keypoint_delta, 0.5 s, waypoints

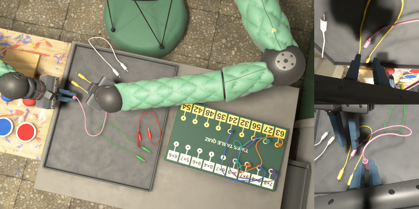R -316 1051 161, 64 77 -6, -10 0 -100, 11. L -238 1066 190, -45 85 28, -53 0 -85, 26. Base. Camera 1137, 0 99 13, 100 0 0

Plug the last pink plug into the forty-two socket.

R502499500499501490501501510 L500501499507501512499501494 B500500500
